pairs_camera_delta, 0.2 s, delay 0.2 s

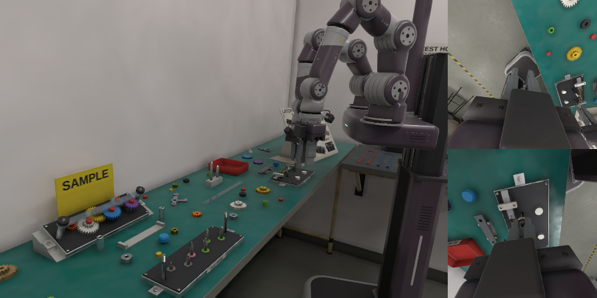R 317 39 1423, -4 97 24, 85 16 -50, 12. L 261 37 1023, -4 97 24, -38 -24 89, 20. Base. Camera 450, 4 -97 -24

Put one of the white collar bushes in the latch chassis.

R: position x=-1 y=+8 z=+2 rotation rx=-0.2 ry=+0.0 rz=+0.0 grip=-10 | L: position x=+0 y=+0 z=+0 | base forward=+0 left=+0 turn_left=+0.0
